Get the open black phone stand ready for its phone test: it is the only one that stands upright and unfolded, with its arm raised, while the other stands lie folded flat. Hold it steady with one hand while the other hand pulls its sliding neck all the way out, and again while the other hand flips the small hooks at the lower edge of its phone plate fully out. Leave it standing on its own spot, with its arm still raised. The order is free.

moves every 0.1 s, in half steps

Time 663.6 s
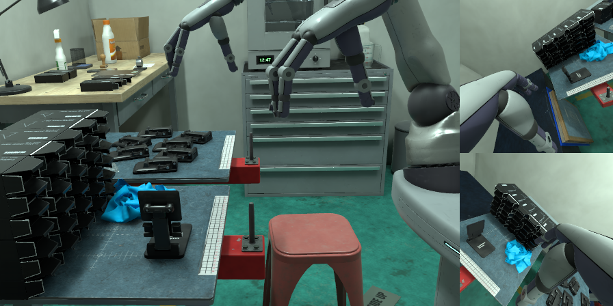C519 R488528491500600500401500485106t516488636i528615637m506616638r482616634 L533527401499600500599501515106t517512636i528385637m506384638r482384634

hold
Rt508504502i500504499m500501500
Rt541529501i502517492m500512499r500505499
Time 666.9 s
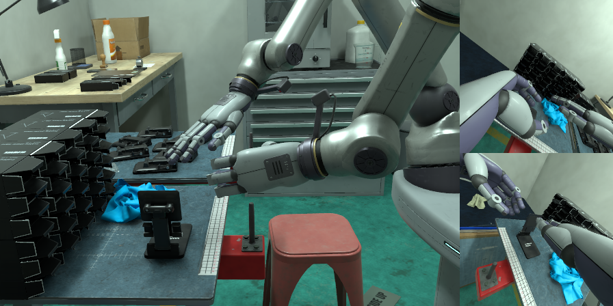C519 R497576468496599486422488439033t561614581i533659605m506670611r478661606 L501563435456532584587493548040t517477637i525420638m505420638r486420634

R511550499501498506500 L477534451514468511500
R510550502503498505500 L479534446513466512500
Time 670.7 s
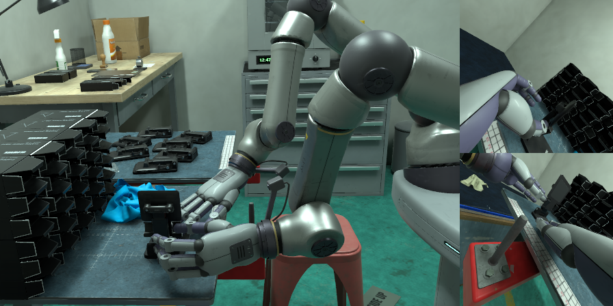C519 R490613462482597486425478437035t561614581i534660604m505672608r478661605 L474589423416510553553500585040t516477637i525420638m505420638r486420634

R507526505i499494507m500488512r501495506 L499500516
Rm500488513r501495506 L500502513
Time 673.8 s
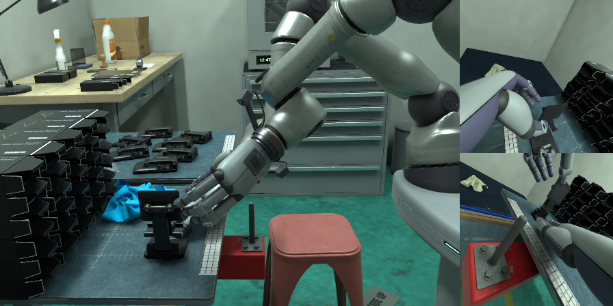C519 R490613461482597486426477437034t561614581i533658605m505671609r478660606 L482573429419556519517492598038t516476637i525421638m506421638r486421634

Ri499494507r501496505 L485500501t500495500i499505500m500505500r500505500
Rm500485515 L483500502t500495500i499506500m500505500r500505500
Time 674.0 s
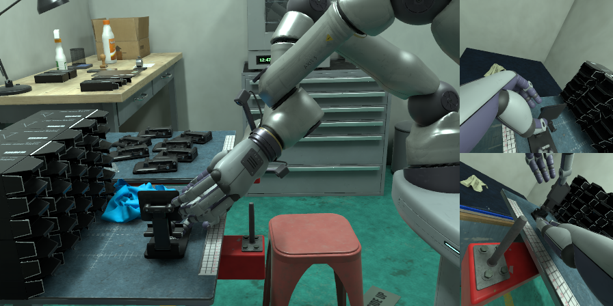C519 R490613461482597486426477437033t561614581i533658606m505670610r478660607 L480573429419556519517492598031t516472637i525425638m506425638r486425634

Ri499494507m500485515r500497504 L486498503t500496500i499506500m500505500r500505500
Ri499495506r500497503 L487500502t500496500i499506500m500505500r500505500
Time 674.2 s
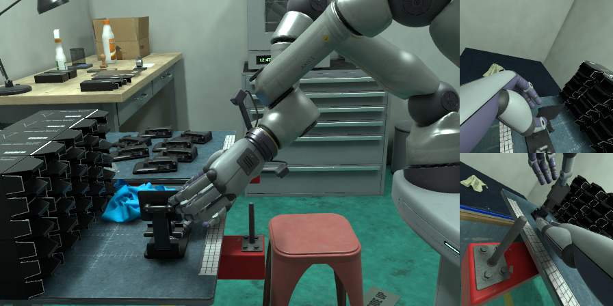C519 R490613461482597486426477437034t561614581i533658606m505671610r478660607 L479573429419556519517492598025t516470637i524429638m506428638r486428634

Rr500498503 L489500501t500496500i499506500m500505500r500505500
L494500501t500496500i499506500m500505500r500505500
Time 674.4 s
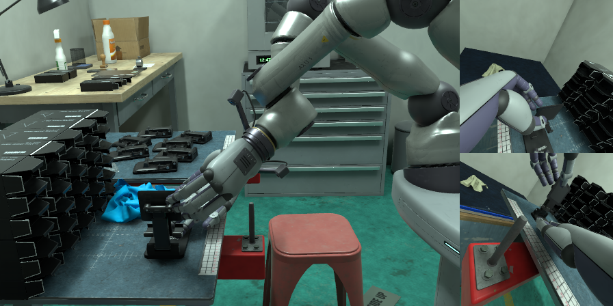C519 R490613461482597486426477437034t561614581i533658606m505671609r478660606 L478573430419556519517492598019t516468637i524433638m505432638r487431634

Rm500484516 L496500500t500495500i499506500m500505500r500505500
Rr501495505 Lt500495500i499506500m500505500r500505500
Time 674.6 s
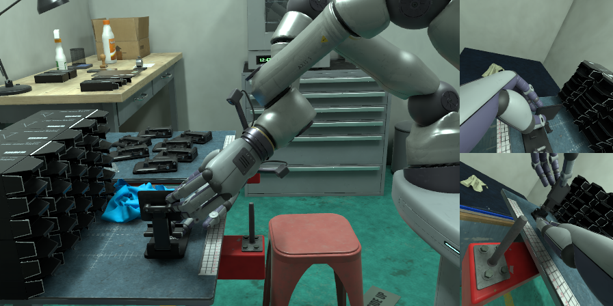C519 R490613461482597486426477437034t561614581i533659606m505671609r478660606 L477573430419556519517492598013t517465637i523437638m505434638r487434634

Ri499495506r501494506 L496502502t500495500i499506500m500505500r500505500
Rm500482518r501496504 Lt500495500i499506500m500506500r500505500
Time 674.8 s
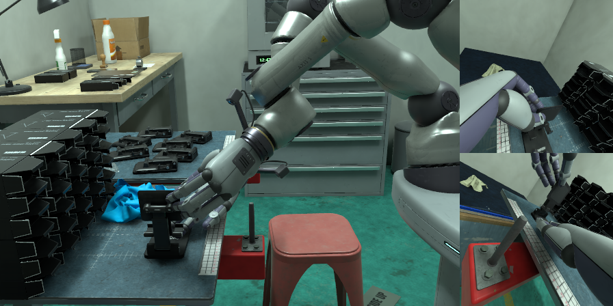C519 R490613461482597486426477437034t561614581i533658606m506671609r478660607 L477573429419556518517492598007t517462637i523440638m505437638r487437634

Rr500498502 Lt500495500m500506500r500505500
Ri499496504m500482518 Lt500500499m500506499r500505500
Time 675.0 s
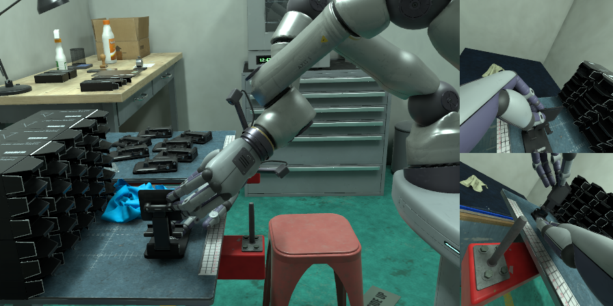C519 R490613461482597485426477437034t561614581i533658606m505671610r478660607 L477573429419556518517492598005t516462638i523443639m506438639r487440634

Lt501492497i500505498m500503498r501507500
Lt501483494i499510496m500505497
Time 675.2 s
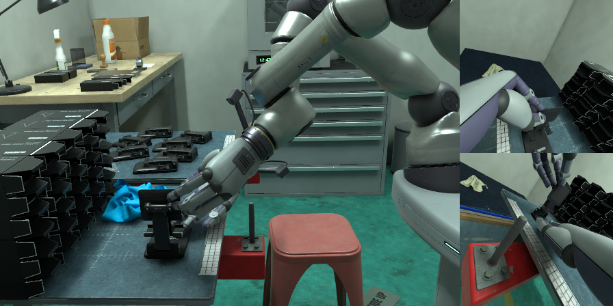C519 R490613461482597485426477437034t561614581i533658606m505671610r478660606 L477573429419556518517492598005t516463637i523444638m505439639r488444634

Ri499496505 Lt503474491i499513494m500507496
L496502502t503474490i499514494
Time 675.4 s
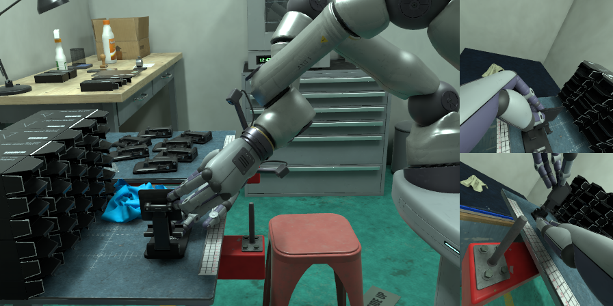C519 R490613461482597486426477437034t561614581i533659605m506671609r478660606 L477573430419556518517492598000t516460637i523444638m505443636r488447634

Rm500481519 Lt503476491
Li499516493
Rm500480519 Li499517493
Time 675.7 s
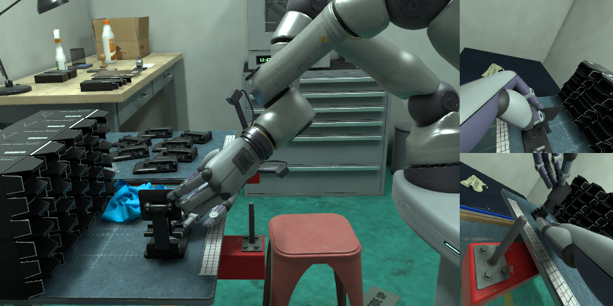C519 R490613461482597486426477437034t561614581i533659606m505671610r478660606 L477573430419556519517492598000t516459637i523443638m505445636r488447634

Rm500481518 L497500499
Ri499496504 L497496499
Rm500480519 L496492497
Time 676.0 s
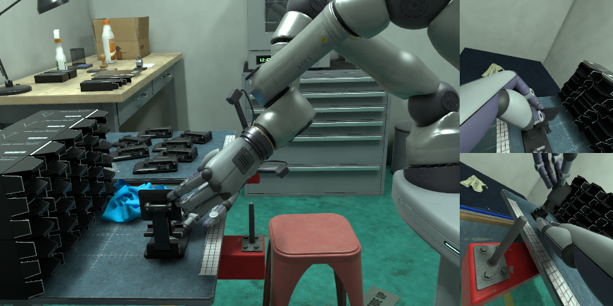C519 R490613461482597485426476437034t561614581i533658606m506671610r478660606 L477573430419556519517492598000t516459637i523444638m505445636r488447634

Rr500498503 L496484497
L498476496
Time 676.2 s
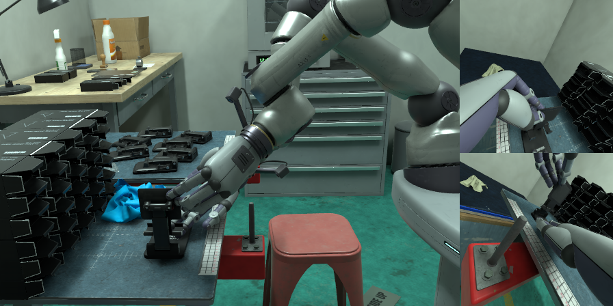C519 R490613461482597485426476437034t561614581i533658606m506671610r478660606 L477572430419556519517492598000t516459637i523444638m506445635r488447634

Ri499496505 L498470496
Rm500479519r500498502 L497468495
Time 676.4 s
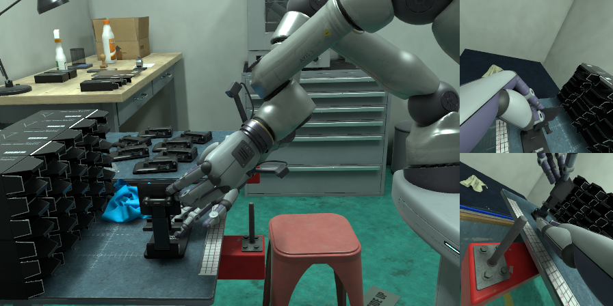C519 R490613461481597485426476437034t561614581i533658606m506671610r478660607 L477569429419556519517492598000t516459637i523444638m506445635r488447634

L497470495
Ri499496504r500499501 L496474497
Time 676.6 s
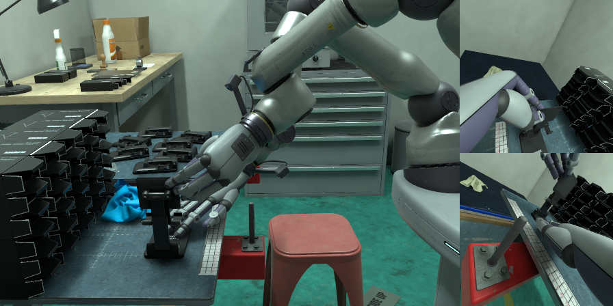C519 R490613461481597485426476437034t561614581i533658606m505670610r478660607 L477566429419556519517492598000t516459637i523444638m506445635r488447634

Rm500479519r500499502 L496478497
L498482496500500500500
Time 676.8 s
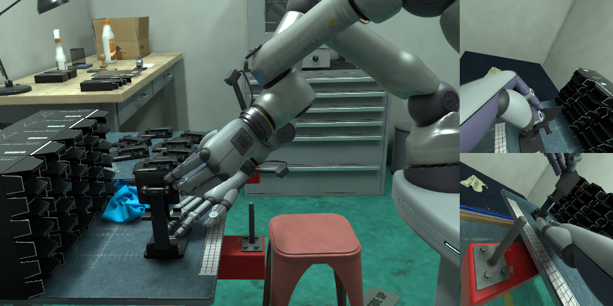C519 R490613461481597485426476437034t561614581i533658606m505670610r478660606 L477564429419556519517492598000t516459637i523444638m505445635r488447634

Ri499496505m500479520r500499501 L498486496
Ri499497504r501497504 L497488499
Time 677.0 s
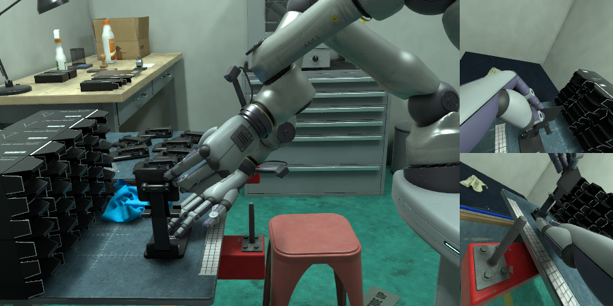C519 R490613461481597486426477437034t561614581i533658606m505671610r478660606 L477563428419556518517491598000t516459637i523444638m505445635r488447634

Rr501496504 L497492499
hold
